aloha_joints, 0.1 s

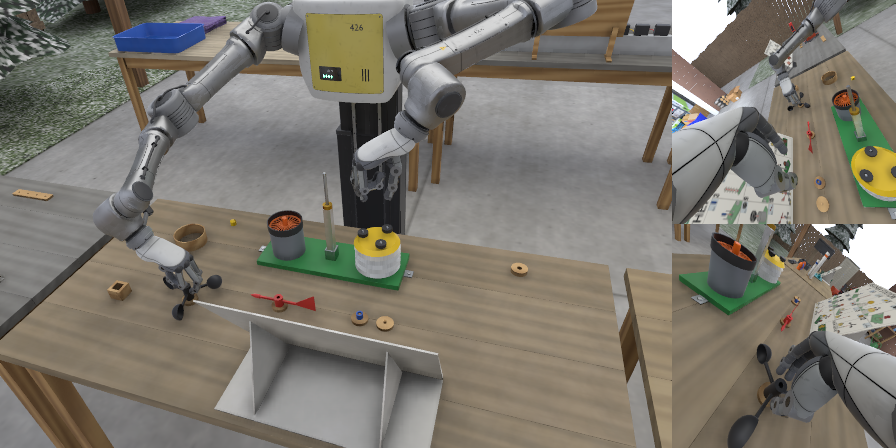R joints 58 37 -53 52 105 -71 -78, 727 -241 54, 0 1 -100, 0 100 1, 34, tips 14 26 134, 26 76 136, 7 76 135, -11 43 71. L joints 98 75 -97 111 119 -39 -24, 626 222 322, 0 0 -100, -39 92 0, 18, tips 15 -27 134, 17 -75 135, 7 -46 80, -11 -44 71. Torso joints 797. Base. Camera 1404 446 847, -75 -30 -59, -33 94 -7
[1.712, 1.302, -1.699, 1.932, 2.084, -0.686, -0.423, 0.17, 0.015, -0.027, 0.134, 0.017, -0.075, 0.135, 0.007, -0.046, 0.080, -0.011, -0.044, 0.071, 1.010, 0.651, -0.927, 0.915, 1.827, -1.241, -1.353, 0.32, 0.014, 0.026, 0.134, 0.026, 0.076, 0.136, 0.007, 0.076, 0.135, -0.011, 0.043, 0.071, 0.797, 0.000, 0.000, 0.000]

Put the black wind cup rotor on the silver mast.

[1.712, 1.303, -1.699, 1.933, 2.085, -0.685, -0.423, 0.18, 0.015, -0.026, 0.134, 0.016, -0.075, 0.135, 0.007, -0.047, 0.080, -0.011, -0.044, 0.071, 1.006, 0.645, -0.926, 0.905, 1.823, -1.237, -1.362, 0.33, 0.014, 0.026, 0.134, 0.025, 0.076, 0.136, 0.007, 0.076, 0.135, -0.011, 0.043, 0.071, 0.797, 0.000, 0.000, 0.000]
